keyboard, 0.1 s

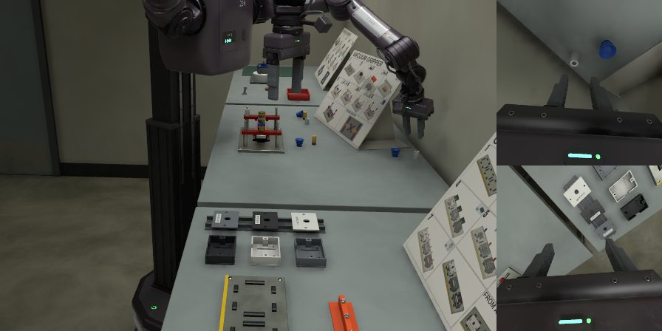R 83 235 1066, 0 100 0, -60 0 -80, 79. L 524 454 1495, 26 93 27, -72 0 70, 33. Base. Camera 1390, 1 36 93, 100 -2 0

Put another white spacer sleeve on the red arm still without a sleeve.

L> d7 f4
